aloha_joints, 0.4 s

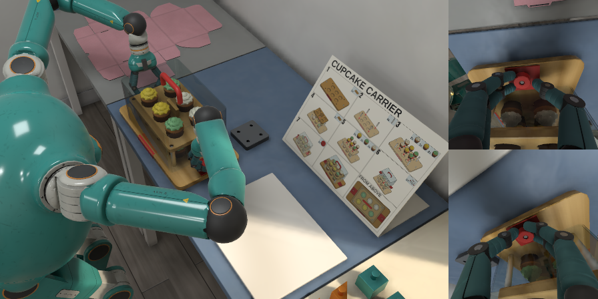R joints 103 79 -68 126 95 -74 -84, 438 -153 42, 10 23 -97, -91 41 0, 13, tips 0 -15 144, 12 8 144, -12 22 147. L joints 114 90 -85 122 -70 70 45, 426 222 47, -4 -24 -97, 99 -14 -1, 26, tips 0 23 144, 12 -20 147, -12 -20 147. Torso joints 383. Base. Camera 27 -941 1044, 35 59 -73, 86 -52 -1
[1.983, 1.576, -1.483, 2.126, -1.216, 1.228, 0.786, 0.21, 0.000, 0.023, 0.144, 0.012, -0.020, 0.147, -0.012, -0.020, 0.147, 1.790, 1.372, -1.186, 2.207, 1.659, -1.283, -1.461, 0.11, 0.000, -0.015, 0.144, 0.012, 0.008, 0.144, -0.012, 0.022, 0.147, 0.383, 0.000, 0.000, 0.000]

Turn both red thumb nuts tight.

[1.980, 1.622, -1.483, 2.207, -1.307, 1.163, 1.198, 0.30, 0.000, 0.027, 0.145, 0.012, -0.028, 0.146, -0.012, -0.028, 0.146, 1.796, 1.358, -1.185, 2.201, 1.652, -1.279, -1.444, 0.00, 0.000, 0.004, 0.134, 0.012, 0.006, 0.143, -0.012, -0.006, 0.136, 0.383, 0.000, 0.000, 0.000]
